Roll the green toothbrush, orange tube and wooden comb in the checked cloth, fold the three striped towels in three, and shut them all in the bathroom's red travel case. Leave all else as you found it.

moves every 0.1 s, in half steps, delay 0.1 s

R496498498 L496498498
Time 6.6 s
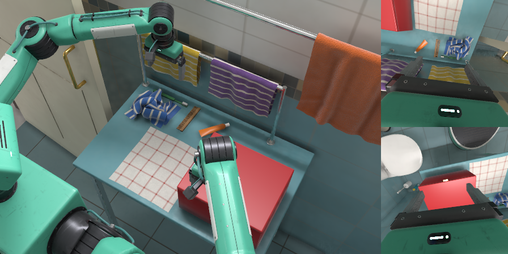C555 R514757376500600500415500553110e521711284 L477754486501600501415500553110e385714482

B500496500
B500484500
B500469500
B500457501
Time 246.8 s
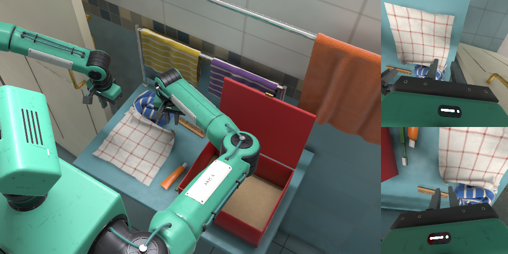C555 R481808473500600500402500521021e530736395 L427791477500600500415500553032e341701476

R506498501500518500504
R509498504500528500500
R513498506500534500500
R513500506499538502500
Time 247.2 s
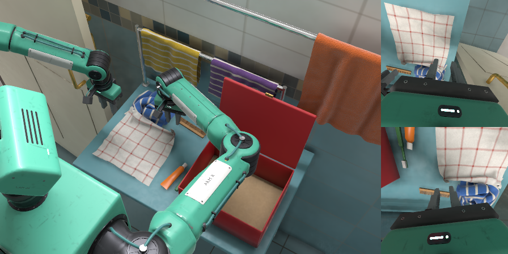C555 R482808474500600500406500533025e530737395 L426791477500600500415500553032e341701476

R512500503499538502504
R512498503500538500500
R511498505500538500503
R511498505500536500500
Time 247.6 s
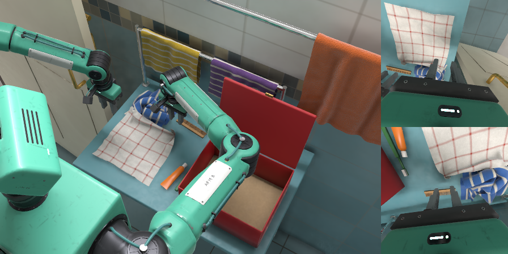C555 R484808476500600500419500558029e529737395 L427792477500600500415500553032e341701476

R511498505500536500500
R514498504500536500500
R512500503500536500505
R512500503500536500500
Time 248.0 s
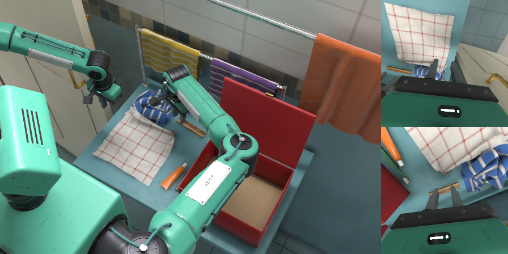C555 R487809477500600500438500578032e529738395 L427792477500600500415500553032e341701476

R511498505500534500500
R511498505500532500500
R509498504503532499504
R510498502503534499500
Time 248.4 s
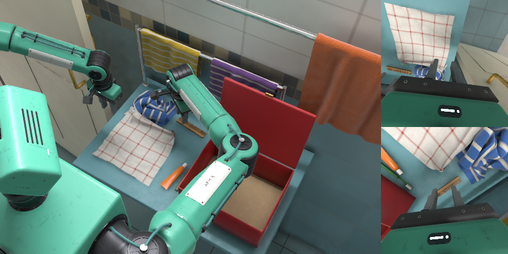C555 R489809479499600499460500592037e529738395 L427791477500600500415500553032e341701476

R512500503500534500500
R512502503499532502500
R510504502500532500500
R510504502500534500500
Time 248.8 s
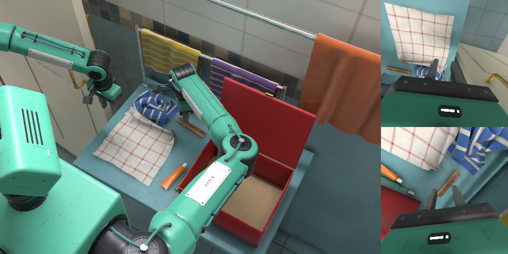C555 R491809480499600500485500599041e528739395 L427791477500600500415500553032e341701476

R508506501500534500503
R508508501500534500500
R510512502500536500500
R510512502500536500500
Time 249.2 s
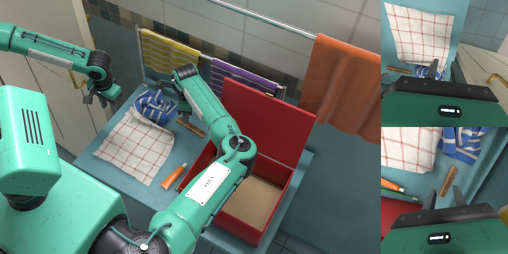C555 R493811481500600500511500599044e528740395 L427791477500600500415500553032e341701476

R510514502500536500500
R510514502500538500500
R508514501500538500503
R506512501501534498500
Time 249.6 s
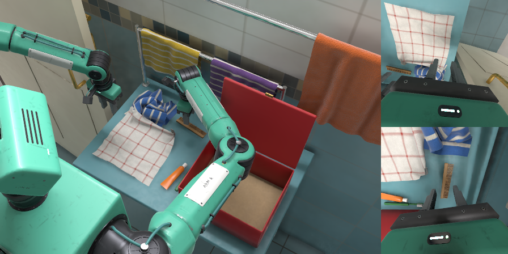C555 R495815482499600499538501592044e526742395 L427791477500600500415500553032e341701476

R507512499501530498500
R504510500502522501500
R503506499502514501500
R503500497500508500500
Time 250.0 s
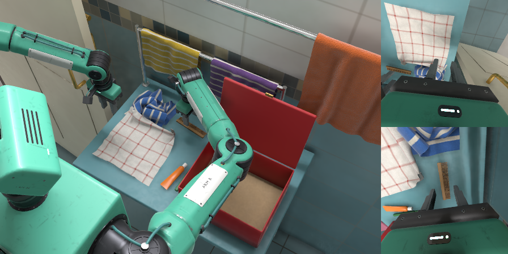C555 R497818483500600500558500582047e525744395 L427791477500600500415500553032e341701476

R502498496
hold
hold
R501508498
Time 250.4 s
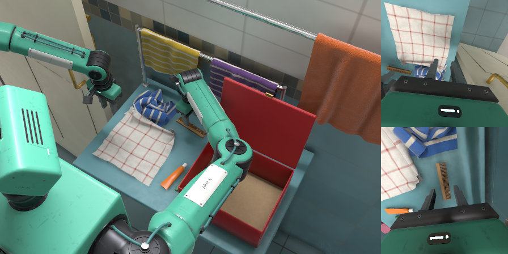C555 R497818483500600500561500580047e525744395 L427791477500600500415500553032e341701476

R501518498
R501528498
R501534498500500500497
R502534496
